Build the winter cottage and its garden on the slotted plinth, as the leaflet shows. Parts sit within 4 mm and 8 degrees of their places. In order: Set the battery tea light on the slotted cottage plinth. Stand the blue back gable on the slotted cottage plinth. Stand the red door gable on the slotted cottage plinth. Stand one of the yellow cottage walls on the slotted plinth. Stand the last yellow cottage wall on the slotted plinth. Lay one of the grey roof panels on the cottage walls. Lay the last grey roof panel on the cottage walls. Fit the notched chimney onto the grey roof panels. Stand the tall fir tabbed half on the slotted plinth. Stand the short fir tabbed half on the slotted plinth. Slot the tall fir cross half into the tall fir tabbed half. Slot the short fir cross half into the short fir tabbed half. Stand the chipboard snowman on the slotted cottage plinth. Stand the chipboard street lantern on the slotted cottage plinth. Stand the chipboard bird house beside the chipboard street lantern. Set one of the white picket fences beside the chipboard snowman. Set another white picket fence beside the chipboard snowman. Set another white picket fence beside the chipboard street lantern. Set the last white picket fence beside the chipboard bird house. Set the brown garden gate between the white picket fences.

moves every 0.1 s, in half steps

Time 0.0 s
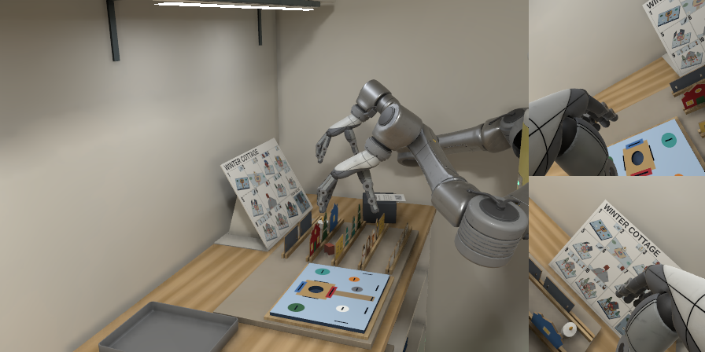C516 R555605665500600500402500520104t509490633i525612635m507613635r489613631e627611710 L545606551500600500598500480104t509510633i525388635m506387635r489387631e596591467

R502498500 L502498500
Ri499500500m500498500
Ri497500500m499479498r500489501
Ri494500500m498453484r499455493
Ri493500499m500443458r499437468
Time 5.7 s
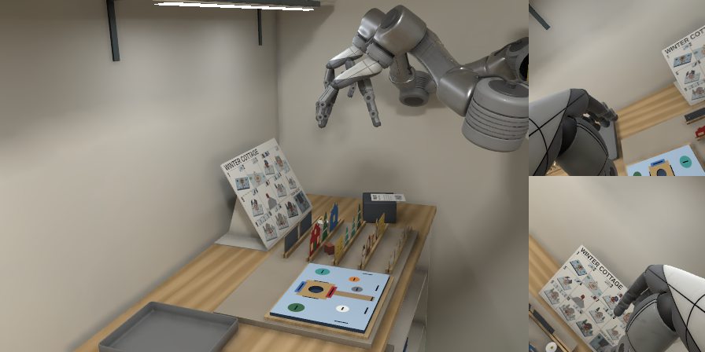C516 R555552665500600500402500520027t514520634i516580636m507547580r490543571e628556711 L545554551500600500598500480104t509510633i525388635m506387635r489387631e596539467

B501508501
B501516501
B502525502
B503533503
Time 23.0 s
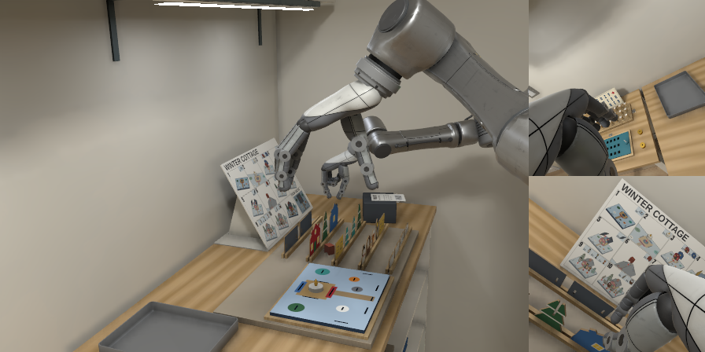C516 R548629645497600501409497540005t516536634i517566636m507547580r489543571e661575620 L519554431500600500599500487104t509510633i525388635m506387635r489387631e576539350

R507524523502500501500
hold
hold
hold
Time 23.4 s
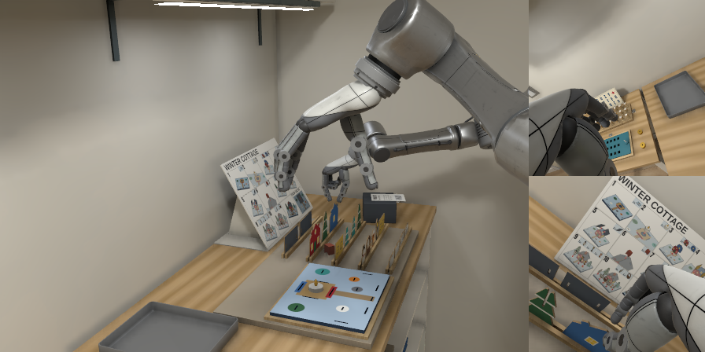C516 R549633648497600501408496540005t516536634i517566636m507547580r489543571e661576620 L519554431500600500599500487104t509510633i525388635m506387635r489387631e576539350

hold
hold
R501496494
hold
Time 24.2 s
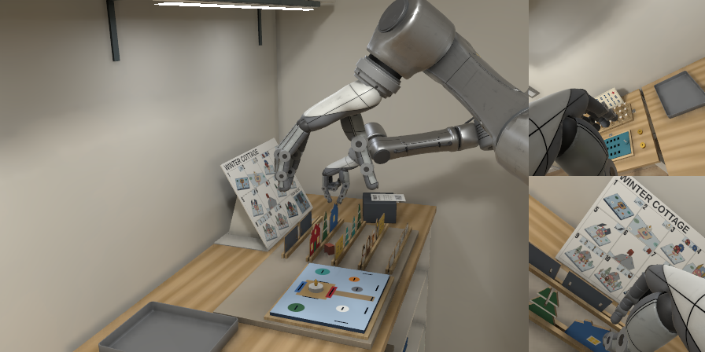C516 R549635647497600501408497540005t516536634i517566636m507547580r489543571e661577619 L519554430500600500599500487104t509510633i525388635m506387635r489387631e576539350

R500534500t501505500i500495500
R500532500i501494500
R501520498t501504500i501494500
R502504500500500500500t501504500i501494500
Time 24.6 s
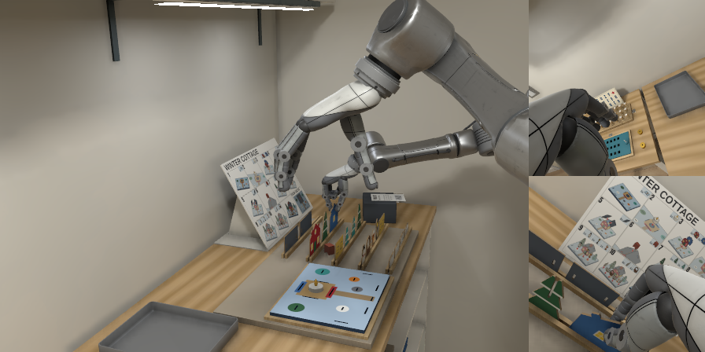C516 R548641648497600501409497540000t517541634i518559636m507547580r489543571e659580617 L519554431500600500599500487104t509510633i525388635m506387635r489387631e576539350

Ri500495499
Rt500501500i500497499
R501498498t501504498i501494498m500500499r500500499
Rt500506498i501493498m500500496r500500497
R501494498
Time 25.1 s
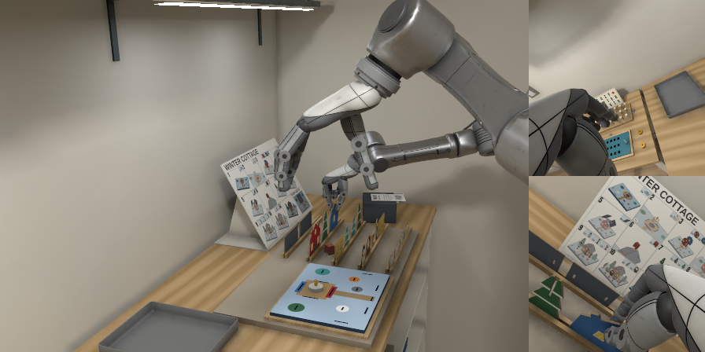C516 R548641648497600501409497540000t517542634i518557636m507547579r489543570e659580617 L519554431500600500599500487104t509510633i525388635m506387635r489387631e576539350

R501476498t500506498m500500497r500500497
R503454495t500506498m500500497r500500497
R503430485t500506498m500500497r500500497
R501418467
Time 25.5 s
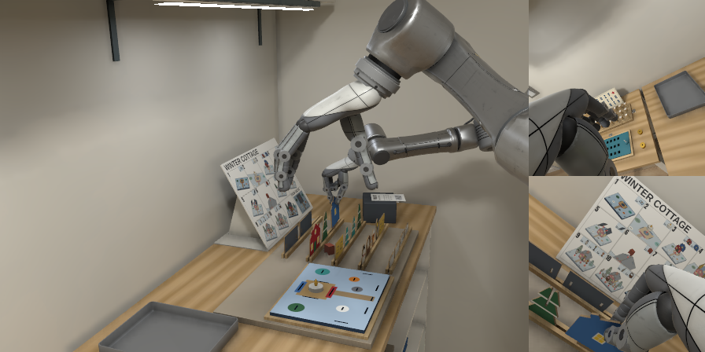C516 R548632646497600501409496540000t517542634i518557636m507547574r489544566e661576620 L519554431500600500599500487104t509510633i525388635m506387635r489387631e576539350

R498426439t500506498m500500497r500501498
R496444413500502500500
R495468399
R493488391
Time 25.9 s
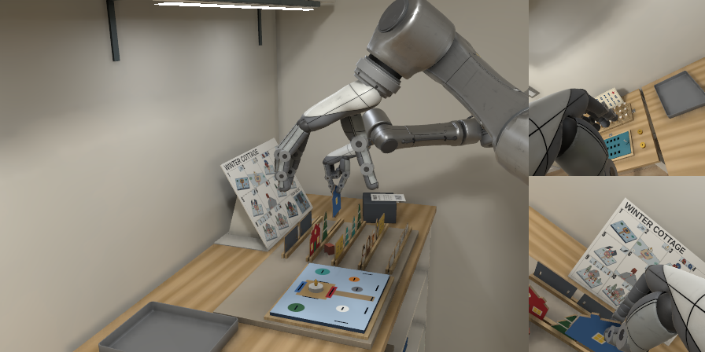C516 R547620630496600502409496541000t517542634i518557636m507547571r489544564e662576620 L519554430500600500599500487104t509510633i525388635m506387635r489387631e576539350

R490498387
R488498388
R485500391500500502500
R479500390e452538470
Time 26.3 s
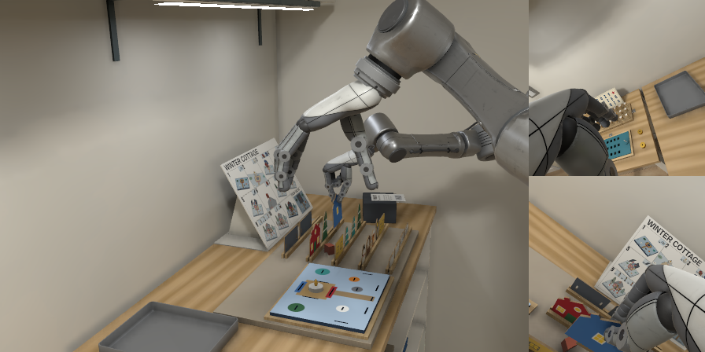C516 R544620607496600502409495541000t517542634i518557636m507547571r489544564e656584615 L519554430500600500599500487104t509510633i525388635m506387635r489387631e576539350

R473500391
R465500395
R460502398
R455500402
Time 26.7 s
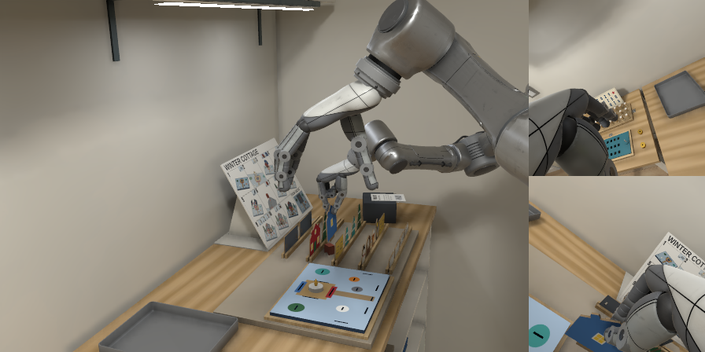C516 R537621585495600503409495541000t517542634i518557636m507547571r489544564e643592606 L519554430500600500599500487104t509510633i525388635m506387635r489387631e576539350

R449500403498502500500
R445500404
R443502406e416516439
R444508410500500502500t500505499r500501499e422510440
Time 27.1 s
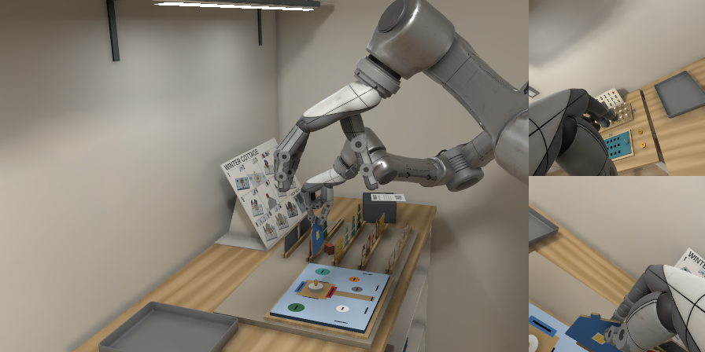C516 R527621567496600502410495542000t517542634i518557636m507547571r489544564e626598594 L519554430500600500599500487104t509510633i525388635m506387635r489387631e576539350

R448528416e436514437
R454546426t500506498e451518438
R471556453500500502500e475518454
R489554480
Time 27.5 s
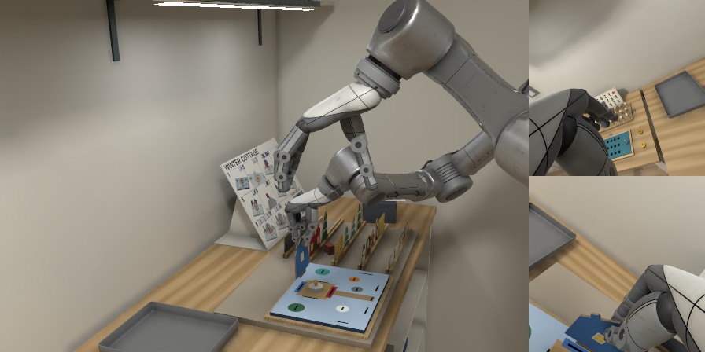C516 R515630549495600503410495543000t517542634i518557636m507547571r489545563e615601582 L519554430500600500599500487104t509510633i525388635m506387635r489387631e576539350

R501534498t500505498
R505512503t500505499
Rt500506498
Rt500506498
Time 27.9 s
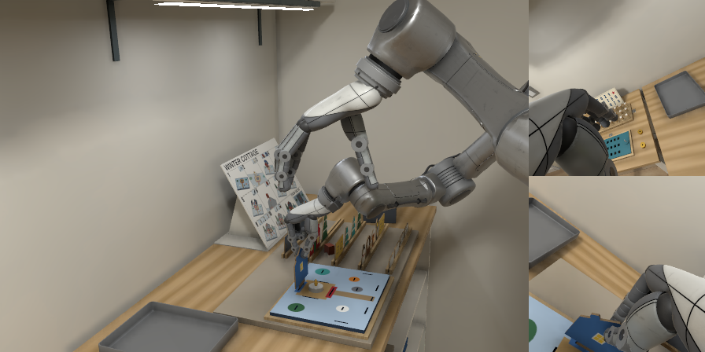C516 R515635549495600503410494543000t517542634i518557636m507547571r489545563e617602581 L519554430500600500599500487104t509510633i525388635m506387635r489387631e576539350

Rt500506498
Rt500506499
R502498501t500506499
R503498503t500506498
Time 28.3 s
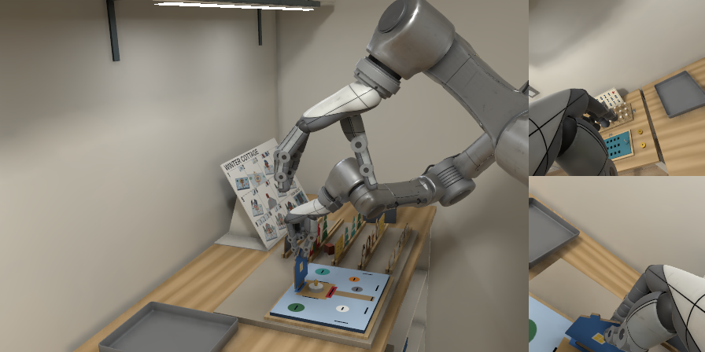C516 R515635549495600503410494543000t517542634i518557636m507547571r489545563e617603581 L519554430500600500599500487104t509510633i525388635m506387635r489387631e576539350

Rt500506498
Rt500505498
Rt500505498
Rt500506498
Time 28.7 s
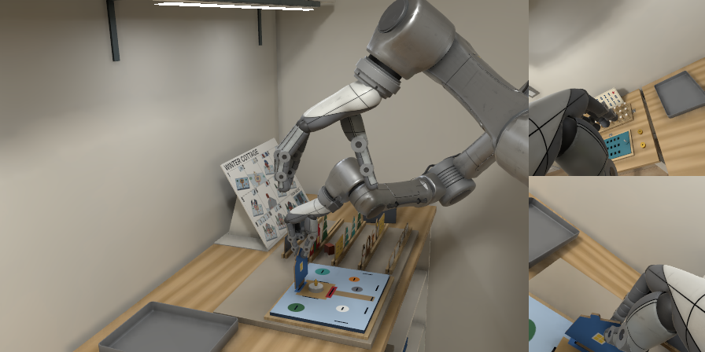C516 R515635549495600503410494543000t517542634i518557636m507547571r489545563e617602581 L519554430500600500599500487104t509510633i525388635m506387635r489387631e576539350

R502500500500500502500t500506498
R502504500501500506500t500506498
R504504499503500505500t500506498
R504502499t500506498
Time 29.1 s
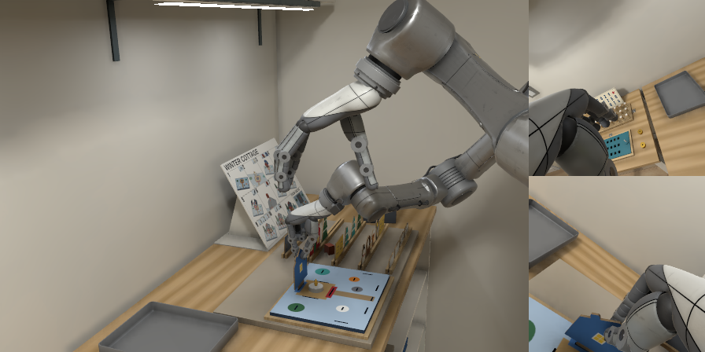C516 R515636549492600504410491542000t517542634i518557636m507547571r489545563e618603581 L519554430500600500599500487104t509510633i525388635m506387635r489387631e576539350

Rt499506499
Rt499506499
Rt499506498
Rt499506498
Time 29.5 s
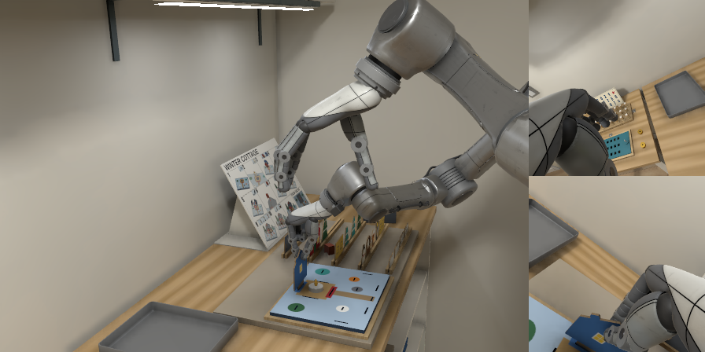C516 R515636549492600504410491542000t517542634i518557636m507547571r489545563e618603581 L519554430500600500599500487104t509510633i525388635m506387635r489387631e576539350

R502500501500502502500t499505498
R502502501t499506498
R502504501t499506498
R502504501t499506498
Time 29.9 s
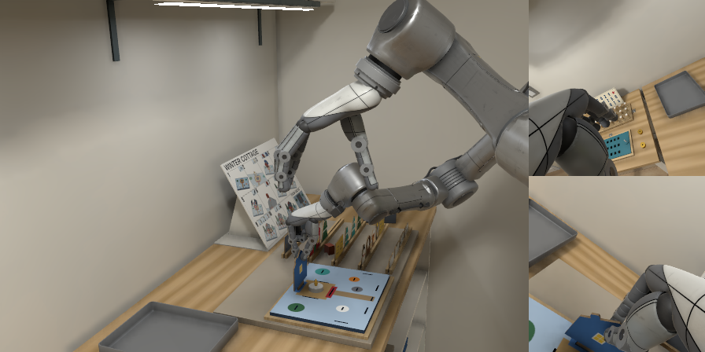C516 R515636549491600504410490543000t517542634i518557636m507547571r489545563e618604580 L519554430500600500599500487104t509510633i525388635m506387635r489387631e576539350

R502506501t499506498
R502506501t499506498
Rt499506498
R502498500t499506498
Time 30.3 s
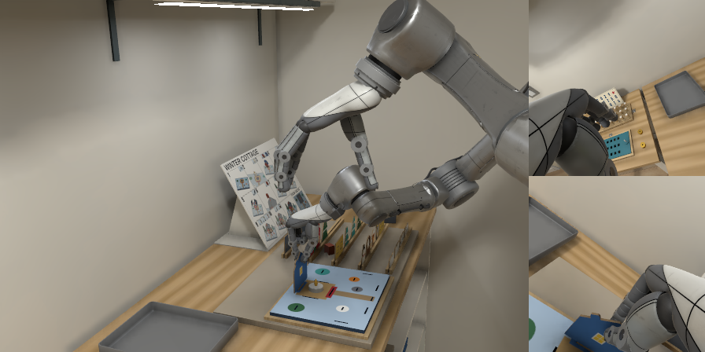C516 R515638549491600504410490543000t517542634i518557636m507547571r489545563e619604580 L519554430500600500599500487104t509510633i525388635m506387635r489387631e576539350

Rt499506498
Rt499506498
R502500501t499505498i501495498
R502504501t499504499m500500501r500499501
R502506501t499504499i501496499m500500502
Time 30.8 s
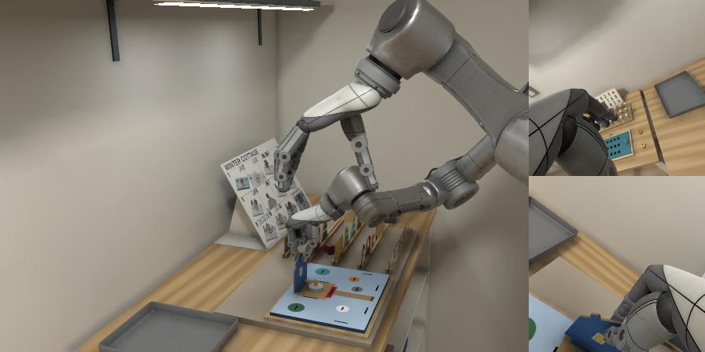C516 R515638549491600504410490543000t517541634i518557636m507547572r489545564e619604580 L519554430500600500599500487104t509510633i525388635m506387635r489387631e576539350

Rt499504499r500499502
Rt499502499i500498499m500500501r500500501
Rt500500499i500500499m500500499r500501499
R502496500t500499500
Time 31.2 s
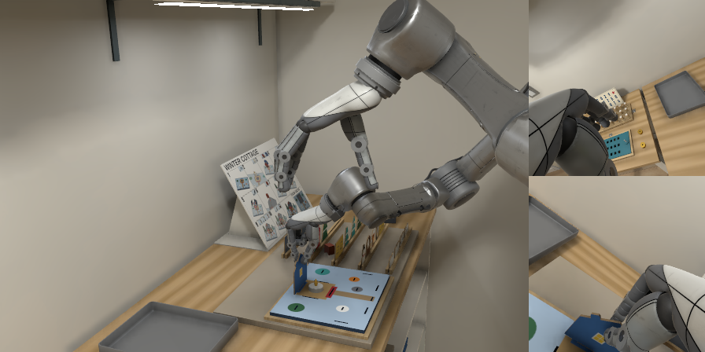C516 R515639549491600504410490543000t517541634i518558636m507547573r489545564e619604580 L519554430500600500599500487104t509510633i525388635m506387635r489387631e576539350

Ri500501500
Rt500499500m500500499
Rt500499500i500502500
Rt499495500i499505500
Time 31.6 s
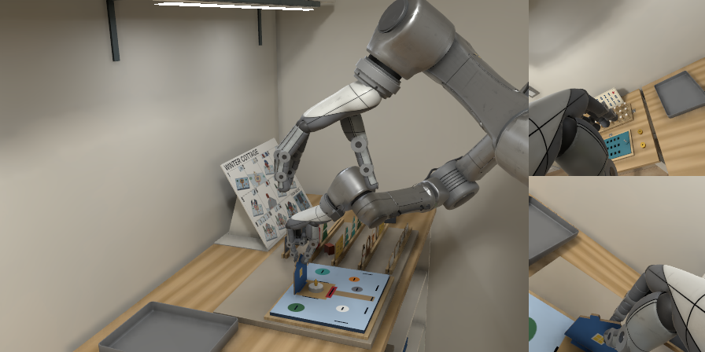C516 R515638549491600504410490543000t517539634i518559635m507547572r489545563e619604580 L519554430500600500599500487104t509510633i525388635m506387635r489387631e576539350

Ri499507500m500499503r500499504
Rm500500506r500499505
Rt500499500r500499505
Rm499500505r500499504
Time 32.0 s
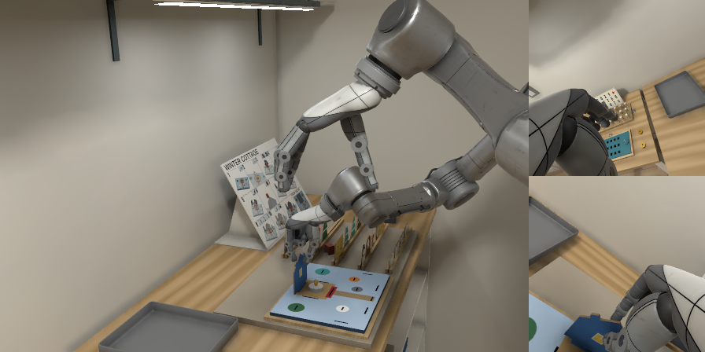C516 R515638549491600504410490543005t516535634i517566636m507547577r489544569e619604580 L519554430500600500599500487104t509510633i525388635m506387635r489387631e576539350

Rm499500502
Rm500500502
Rm500500501
hold
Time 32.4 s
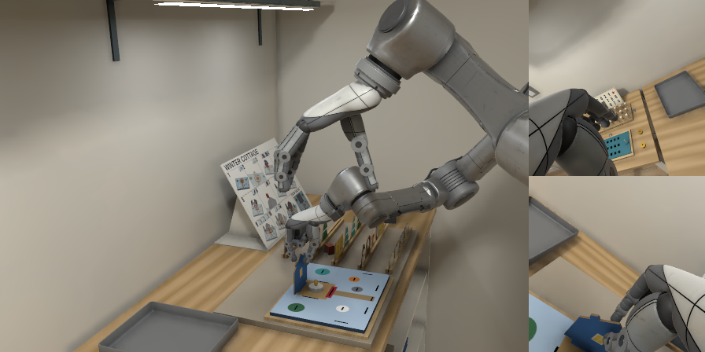C516 R515638549491600504410490543005t516535634i517566636m507547580r489543571e619604580 L519554430500600500599500487104t509510633i525388635m506387635r489387631e576539350

hold
hold
hold
R504480501
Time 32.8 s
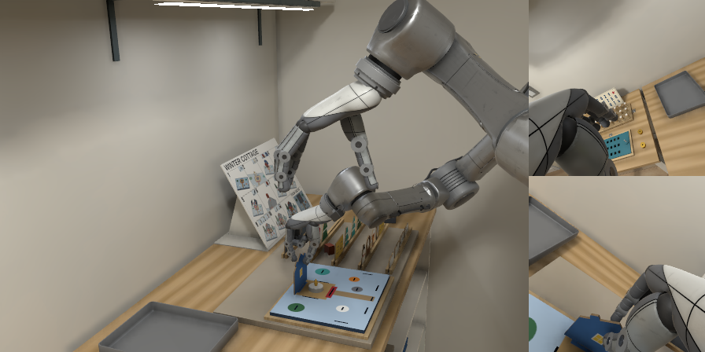C516 R515638549491600505410490543005t516535634i517566636m507547580r489543571e619604580 L519554430500600500599500487104t509510633i525388635m506387635r489387631e576539350

R507460503
R513452520
R518456541e507478537
R523468573500498498500
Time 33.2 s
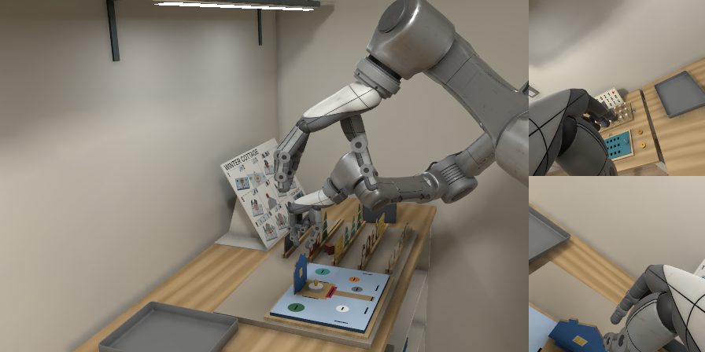C516 R517630553491599505410490543005t516535634i517566636m507547580r489543571e619602584 L519554430500600500599500487104t509510633i525388635m506387635r489387631e576539350

R526482597497498497500
R529492608497498497500
R529494608497498497500
R527496609e547464559
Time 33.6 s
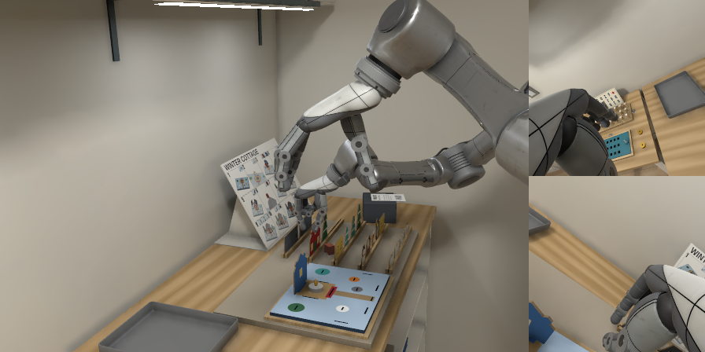C516 R523628577494600502409493542005t516535634i517566636m507547580r489543571e629596597 L519554430500600500599500487104t509510633i525388635m506387635r489387631e576539350

R527498609500498498500
R529502608499498496500
R528508602
R520520579500500498500
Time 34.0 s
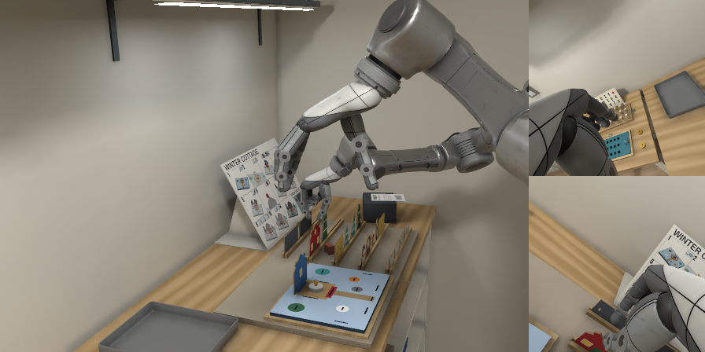C516 R529629600496600502409496541005t516535634i517566636m507547580r489543571e640589608 L519554430500600500599500487104t509510633i525388635m506387635r489387631e576539350

R514528552
R506518525
hold
hold
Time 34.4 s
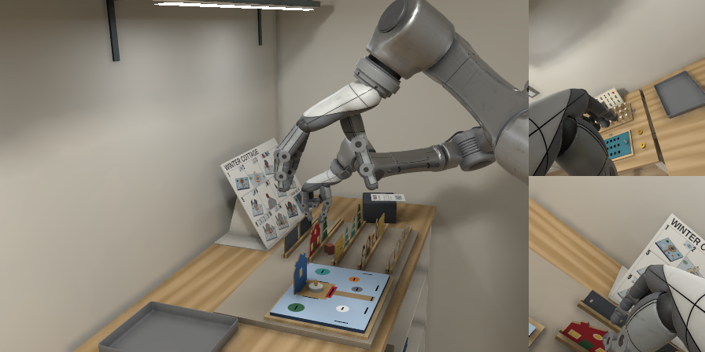C516 R530633604496600501409496541005t516535634i517566636m507547580r489543571e643588610 L519554430500600500599500487104t509510633i525388635m506387635r489387631e576539350

hold
hold
hold
R501500498
hold
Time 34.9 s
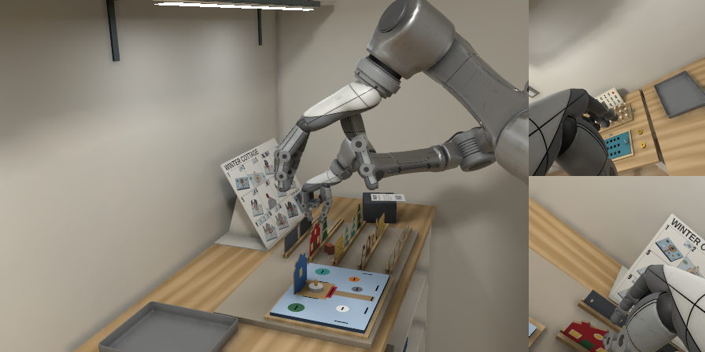C516 R530633604496600502409496541005t516535634i517566636m507547580r489543571e643588609 L519554430500600500599500487104t509510633i525388635m506387635r489387631e576539350

R501498498
hold
hold
R502512500500498500500
R502528500t500501500i500498500
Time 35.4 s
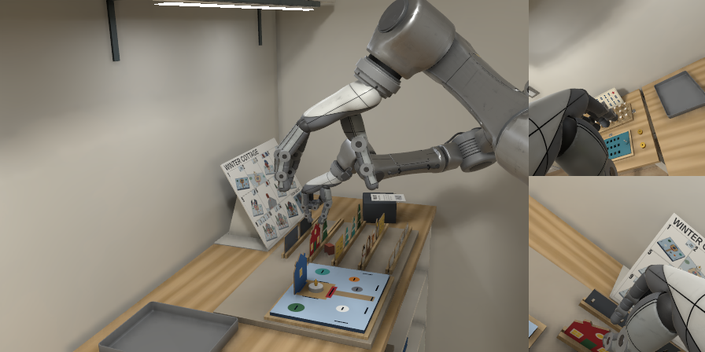C516 R530635604496600502408496540005t516535634i517566636m507547580r489543571e643589609 L519554430500600500599500487104t509510633i525388635m506387635r489387631e576539350

R502536500t501504500i501495500
R500532500
R502518500t500504500i500495500
R501504498500500500500t501504500i500495500
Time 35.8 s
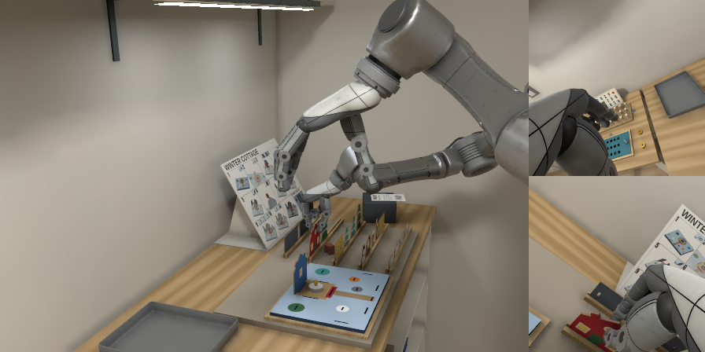C516 R529640604497600501408496540000t517540634i517560636m507547580r489543571e643591607 L519554430500600500599500487104t509510633i525388635m506387635r489387631e576539350

R502498500i500495500
Rt501504500i501496499
Rt500501500
Rt500505498i501494498m500500498r500500498
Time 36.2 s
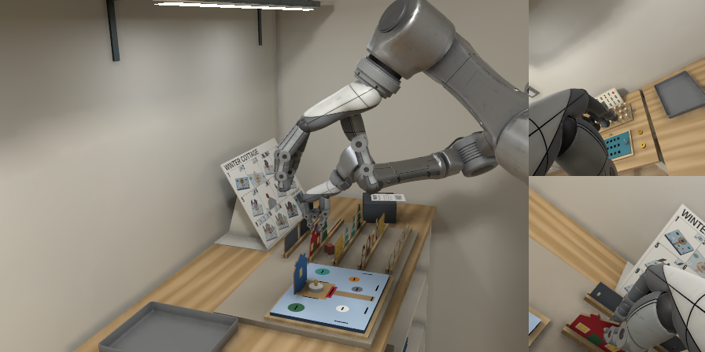C516 R529640604497600501408496540000t517541635i518558636m507547580r489543571e643591607 L519554430500600500599500487104t509510633i525388635m506387635r489387631e576539350

R502494500m500500496r500500497
R502480500t501506498i501493498r500500497
R503462493m500500497r500500497
R504456466i501494498m500500497r500500497e489490507
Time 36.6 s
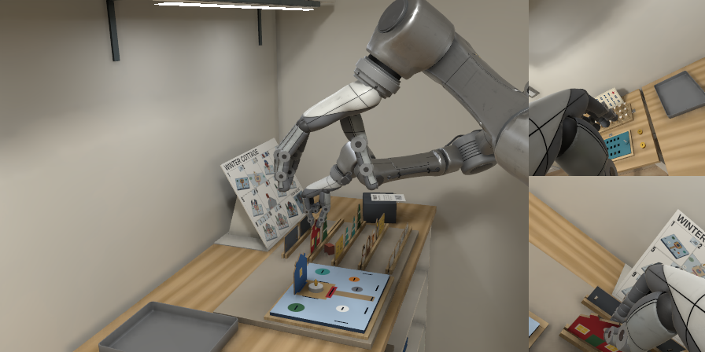C516 R529636603496600502408496540000t517541634i518557636m507547575r489543567e643590608 L519554430500600500599500487104t509510633i525388635m506387635r489387631e576539350

R506460437m500500497r500501497e485502495
R507470414500502502500e481516482
R508478402m500501498
R508484400
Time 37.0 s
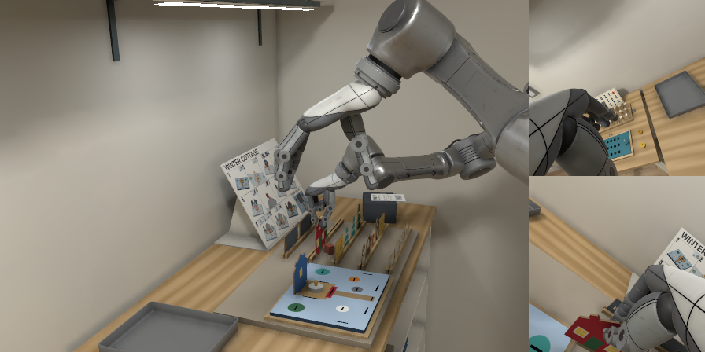C516 R531630585495600502409495541000t517541634i518557636m507548572r489544564e640593605 L519554430500600500599500487104t509510633i525388635m506387635r489387631e576539350

R507486398500500500500
R507488398
R509488397500502502500
R510490399e462528451
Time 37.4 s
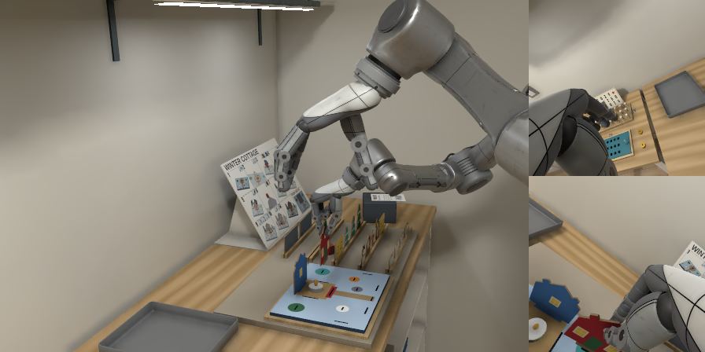C516 R532628566494600502409494542000t517541634i518557636m507548572r489544564e634600596 L519554430500600500599500487104t509510633i525388635m506387635r489387631e576539350

R510494399e460524450
R508504400500500500500e462526443
R507516406e470528441
R508532437500500502500e488524458
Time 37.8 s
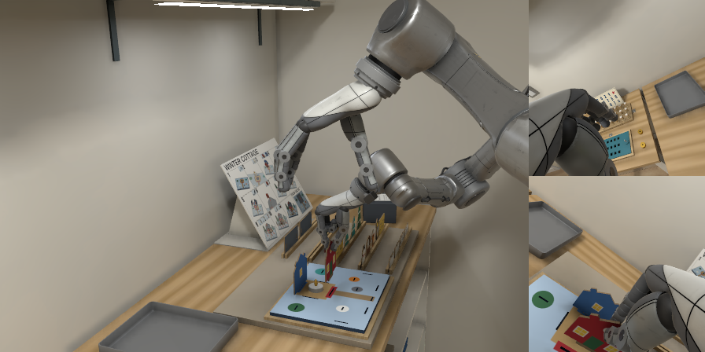C516 R533630543494600503410493542000t517541634i518556636m507548572r489544564e627606585 L519554430500600500599500487104t509510633i525388635m506387635r489387631e576539350

R505540470
R504528491500500500500
hold
R502500501
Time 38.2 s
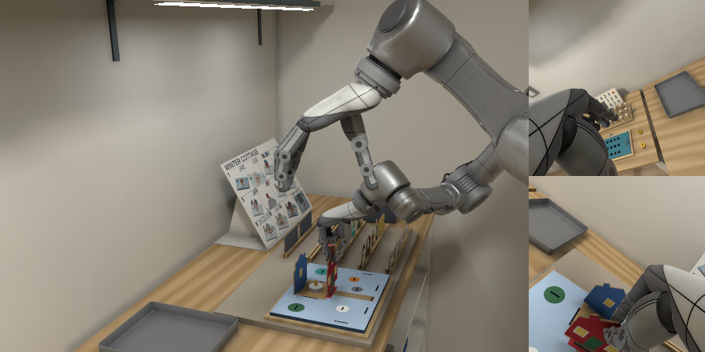C516 R533635541493600503410492542000t517541634i518557636m507548572r489544564e628608582 L519554430500600500599500487104t509510633i525388635m506387635r489387631e576539350

hold
hold
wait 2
R501498504
hold
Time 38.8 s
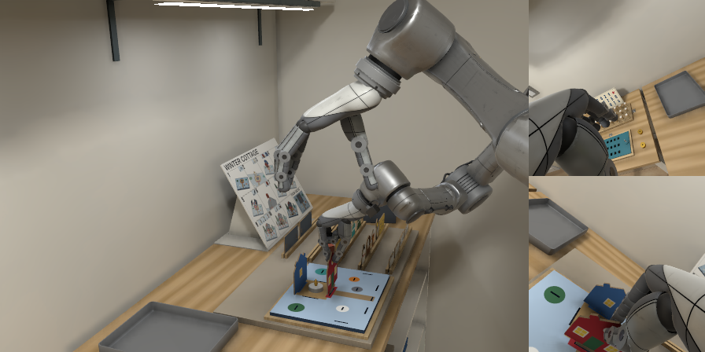C516 R533635541493600503410493542000t517541634i518557636m507548572r489544564e628608582 L519554430500600500599500487104t509510633i525388635m506387635r489387631e576539350

hold
hold
R504502499499504502500
R504506499499506502500
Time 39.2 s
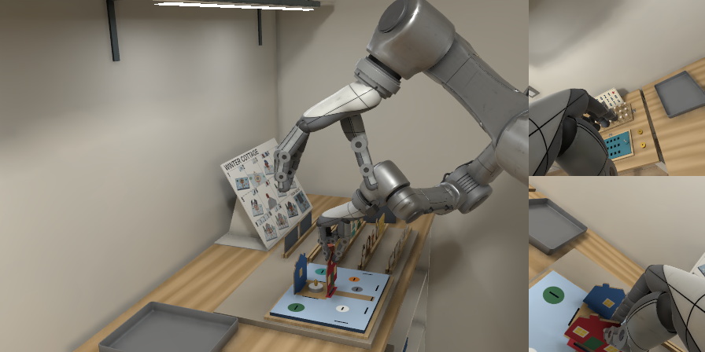C516 R533635541493600503410492543000t517541634i518557636m507548572r489544564e628608581 L519554430500600500599500487104t509510633i525388635m506387635r489387631e576539350

R502506500
R502504501500502502500
R502504501
R502504501
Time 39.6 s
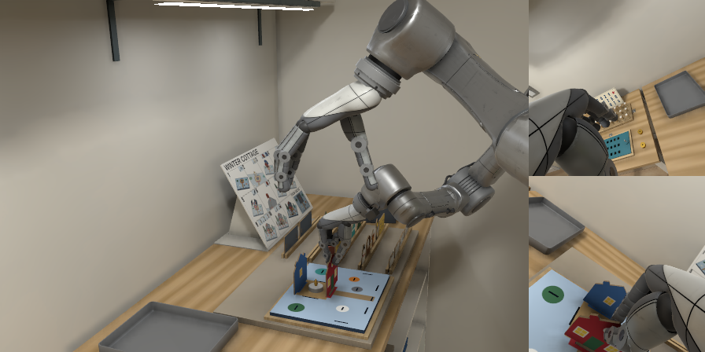C516 R533636541492600503411491545000t517541634i518557636m507548572r489544564e629609581 L519554430500600500599500487104t509510633i525388635m506387635r489387631e576539350

R502506500
R502506500
hold
hold
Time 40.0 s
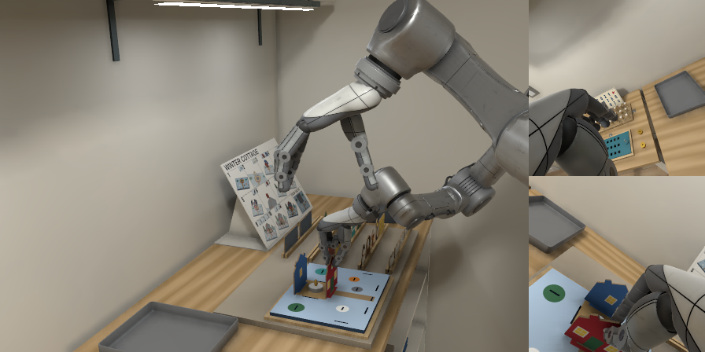C516 R533638541492600503411491545000t517541634i518557636m507548572r489544564e629609580 L519554430500600500599500487104t509510633i525388635m506387635r489387631e576539350

hold
R502502501t501505499i500496499r500501499
R502506501t501504499r500501500
Rt502504499m500499501r500500501
Rt501503499i500497499
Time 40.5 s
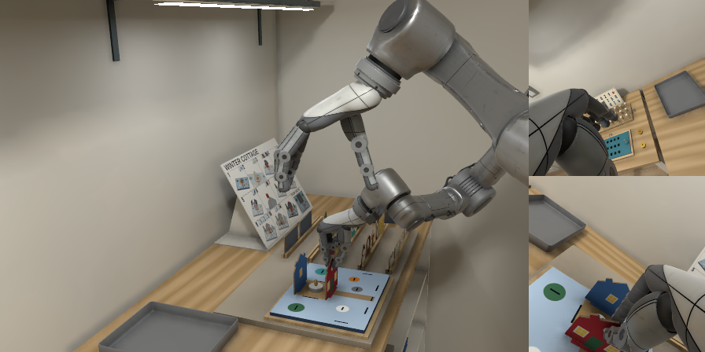C516 R533639541492600503411491545000t517541634i518557636m507548572r489545564e630610580 L519554430500600500599500487104t509510633i525388635m506387635r489387631e576539350

Rt500501500i500499500m500500501r500500499
Rt500500499i500501500m500501499r500500499
Rt500499500
Ri500502500
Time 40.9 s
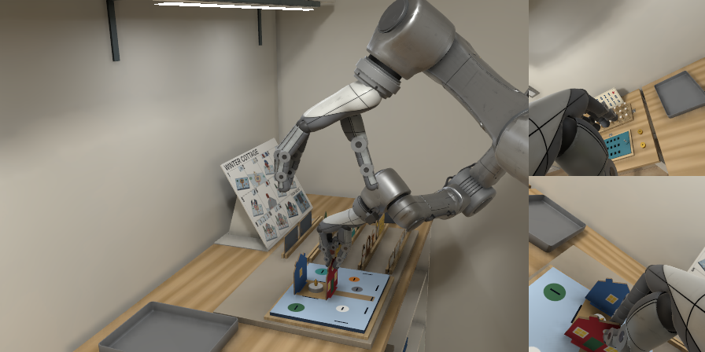C516 R533639541492600503411491545000t517539634i518556636m507548572r489545564e630610580 L519554430500600500599500487104t509510633i525388635m506387635r489387631e576539350

Rt500500499
Rt500498499i499507500
Rt499494500i498514499m500499503r500500502
Rm500499505r500499505
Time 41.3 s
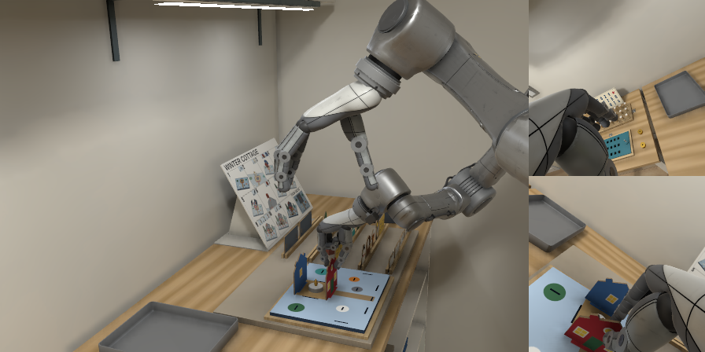C516 R533639541492600503411491545005t516535634i517564635m507547574r489545565e630610580 L519554430500600500599500487104t509510633i525388635m506387635r489387631e576539350

Rt499498501i499506500m500499505r500499505
Rt500501500i500500501m500499504r500499504
Rm500500502r500500503
Ri500498500m500500502r500500502
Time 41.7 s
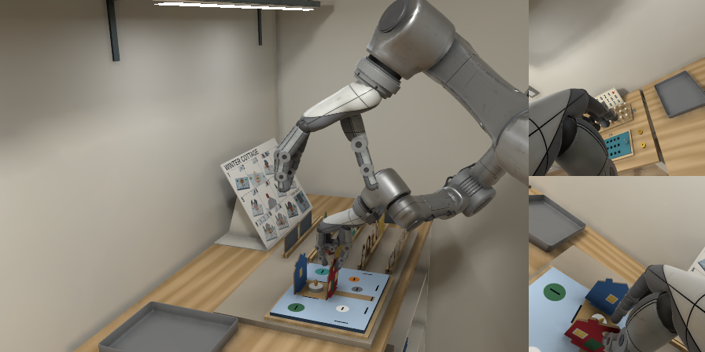C516 R533639541492600503411491545006t516535634i517567636m507547578r489544571e630610580 L519554430500600500599500487104t509510633i525388635m506387635r489387631e576539350

Rt500501500m500501502
hold
Rt500501500i500498500
Rt501504500i501495500
Rt500503499i500497499m500500499r500500499
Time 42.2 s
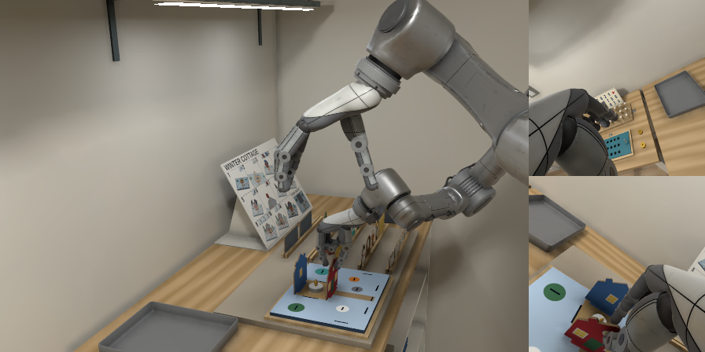C516 R533639541492600503411491545004t516536634i517565636m507547580r489544571e630610580 L519554430500600500599500487104t509510633i525388635m506387635r489387631e576539350

Rt500503499i500497499m500500498r500500498
Rt500501500i500499500m500500501r500500501
Ri500499500m500499500r500500501
Rm500500499r500500499
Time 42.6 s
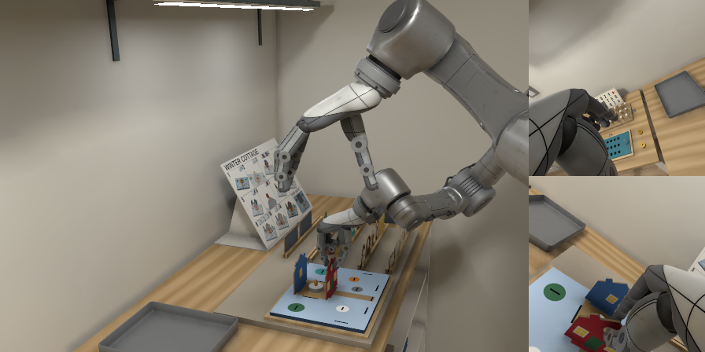C516 R533639541492600503411491545000t517539634i517561635m507547580r489544571e630610580 L519554430500600500599500487104t509510633i525388635m506387635r489387631e576539350

Ri500500501m500500501r500500501
Rt500501500i500499500m500500501r500500501
Rt500502499i500498499m500500499r500500499
Rt500501500i500499500m499500500r500499500
